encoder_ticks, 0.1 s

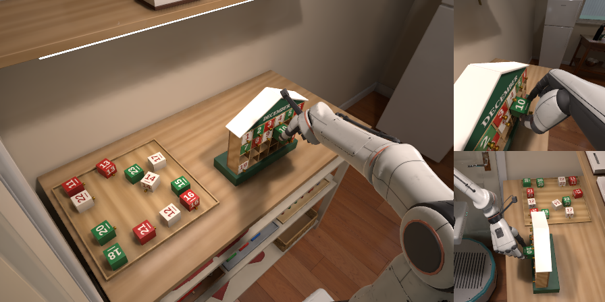R joints 28 -5 120 -46 30 88, 572 -301 183, 51 6 -86, 10 -99 0, 22, tips 22 37 176, 22 96 178, 9 64 89, -15 61 80, -31 59 72. Torso joints 448. Base. Camera 89 345 852, 55 -44 -71, -58 -81 6
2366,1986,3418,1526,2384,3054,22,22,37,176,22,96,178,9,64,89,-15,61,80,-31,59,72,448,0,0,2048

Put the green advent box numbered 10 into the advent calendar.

2357,1997,3408,1508,2393,3076,7,23,61,169,26,71,170,9,64,89,-14,60,80,-30,58,73,448,0,0,2048
